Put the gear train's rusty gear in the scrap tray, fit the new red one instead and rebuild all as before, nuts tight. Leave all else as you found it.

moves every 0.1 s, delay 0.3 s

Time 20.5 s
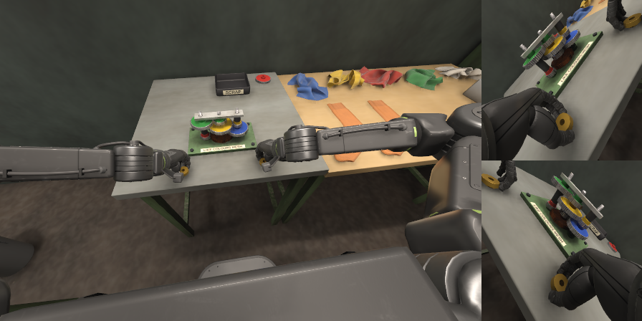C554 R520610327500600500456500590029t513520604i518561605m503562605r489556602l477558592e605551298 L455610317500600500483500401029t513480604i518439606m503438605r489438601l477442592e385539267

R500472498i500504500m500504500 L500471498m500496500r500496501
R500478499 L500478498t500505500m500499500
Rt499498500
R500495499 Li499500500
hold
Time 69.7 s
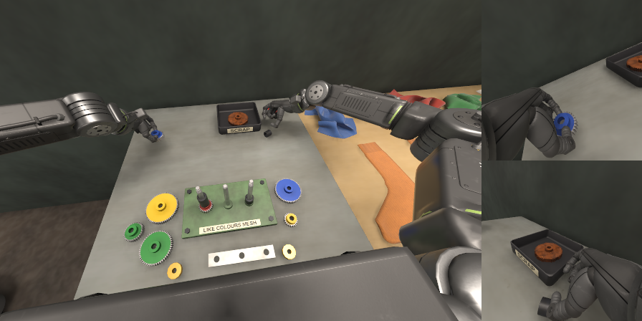C554 R529604367450582473451499587023t514515591i513564591m505537562r492534555l482533550e604557298 L432594342528596509531500405012t515478591i514445592m506462553r491464547l482465543e381534257

hold
hold
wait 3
R501499498
hold
hold
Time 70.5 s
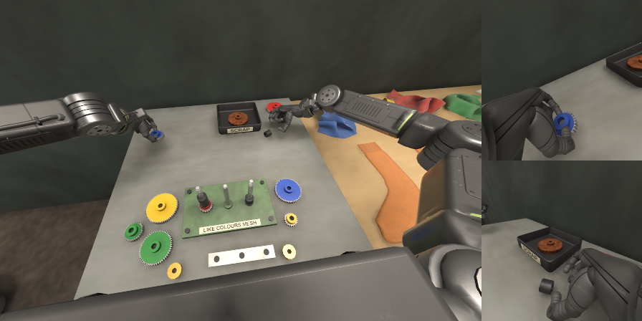C554 R532605365448580469449500586023t514515590i513564591m505537562r492534555l482533550e606559296 L432594342528596509531500405012t515478591i514445592m506462553r491464547l482465543e381534257

hold
R494506496500502500500t500499500
R489512493500503500500t500502499i500497499m500500499e498500502
R486516492500503500500t500501500i500499500m499500500e497501503
R488514493t500504499i501496499m500500499r500500499
R490513494t500499501i500501501m500500501r499500500
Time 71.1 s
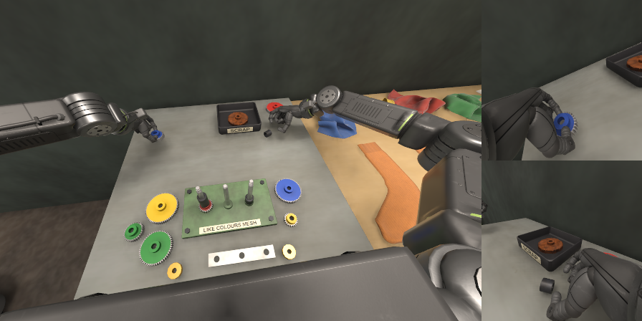C554 R531607364448580470451500587023t514515590i513563591m505537562r492534555l482533550e606559296 L432594342528596509531500405012t515478591i514445592m506462553r491464547l482465543e381534257

R492511495
R495508496r500500501
R497503497t500499500
hold
Rt500503500i500497500
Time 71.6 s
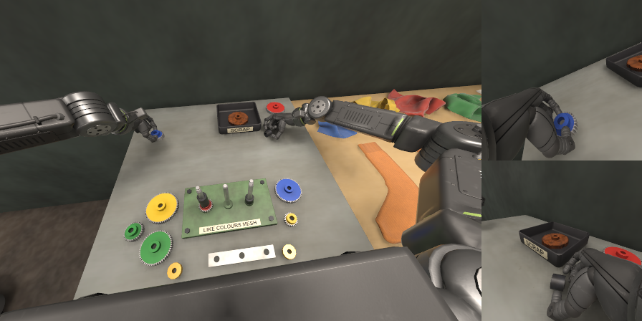C554 R527612362447580471452500588022t514516591i514563592m505537563r491534555l482533550e605560296 L432593342528596509531500405012t515478591i515444592m506462553r491464547l482465543e381534257

Rt500505500i500495500
hold
Ri501495500
Rt501502500i501495500
Rt501502500i501495500 Lt502486494
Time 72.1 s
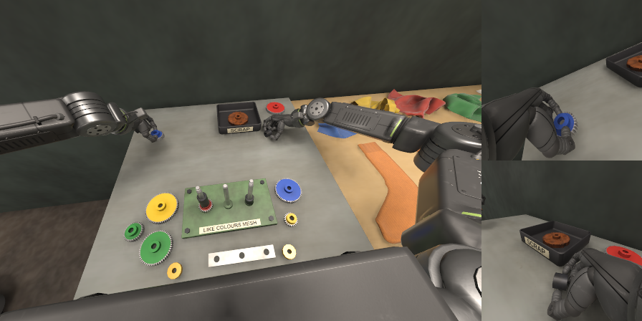C554 R527612362447580471452500588016t514519591i514559592m505537563r492534556l482533550e605560296 L432593342528596509531500405012t515478591i515444592m506462553r491464547l482465543e381534257

Rt501502500i501495500
Rt500500499i500498499m500500499
Rt500505498i501494497m500500498r500500498l500500499
Rt500510496i501491495m500500497l500500498
Rt501512496i502490495m500500497r500500497l501500498
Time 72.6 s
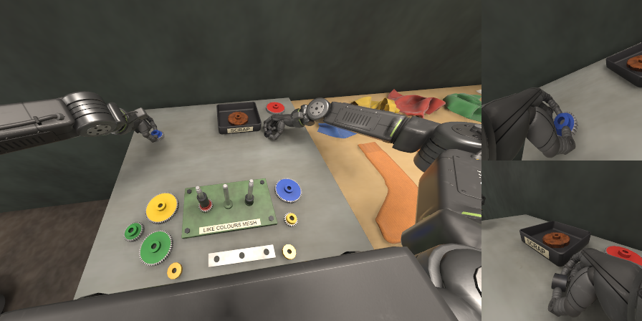C554 R527612362447580471452500588013t514521591i515554592m505537563r492534556l482533550e605560296 L432593342528596509531500405012t515478591i515445592m506462553r491464547l482465543e381534257

Rt501513495i502488495m500500497l501500498
Rm500500497r500500498l501501498
Rr500500498
Rm500500497r500500498l500500498
hold
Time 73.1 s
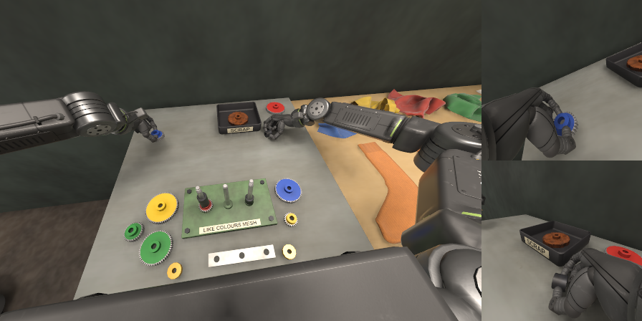C554 R527612362447580471452500588010t515522591i515554592m505537558r492534553l483533547e605560296 L432593342528596509531500405012t516478591i515445592m506462553r491464547l482465543e381534257

Rm500500498r500500498l500500498
Rm500500498r500500498
R501499498
R502494496m500501498r500501498l500501499
R505487493
R508481490
R509479487
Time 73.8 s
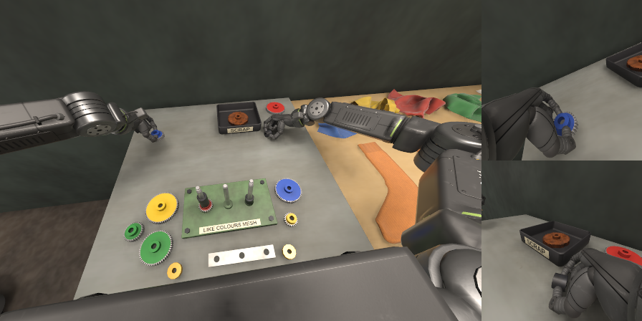C554 R527612361447580471452500588010t515523591i515554592m505537554r492534549l482534544e606560296 L432593342528596509531500405012t516478591i515445592m506462553r491464547l482465543e381534257

R507484489r499501499l500501499
hold
hold
hold
hold
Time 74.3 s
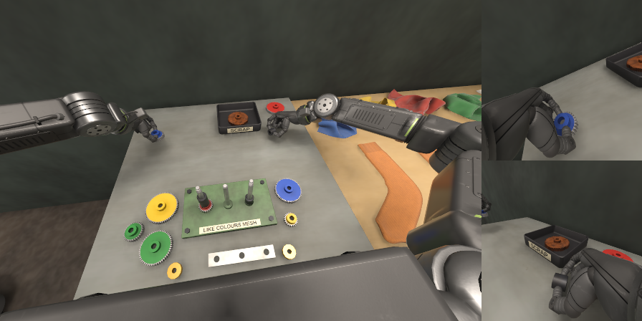C554 R530606358447580471452500588011t515523591i515554592m505538553r491535547l482535543e610557292 L432593342528596509531500405012t516478591i515445592m506462553r491464547l482465543e381534257

hold
R502499496502500496500
R504499493505499491500
R506498489508498486500
R507498486510497483500
R508498484511496480500e504482495
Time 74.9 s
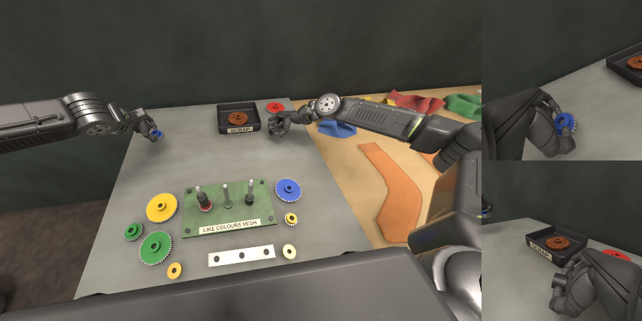C554 R530605357449581472452500588011t515523591i515554592m505538553r491535547l482535543e610555292 L432593342528596509531500405012t516478591i515445592m506462553r491464547l482465543e381534257

R509498484512496479500e504483495
R509498484513496479500e504486495
R509499484513496480500e502490496
R509499484513496480500
R509499484513496479500
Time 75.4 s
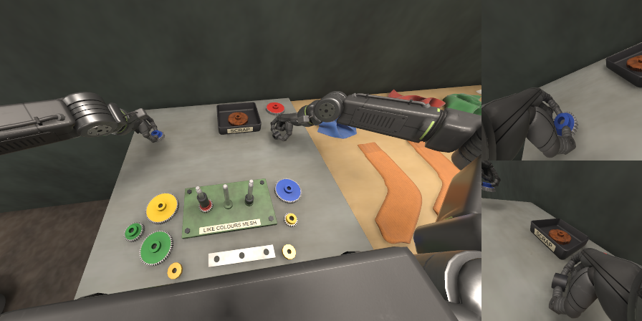C554 R535606351477596486447500585011t515523591i515554592m505538553r491535547l482535543e613549289 L432594342528596509531500405012t516478591i515445592m506462553r491464547l482465543e381534258

R508498484513496479500
R508498484513496480500
R508499484514496480500
R509499484514496480500
R509499484514496481500
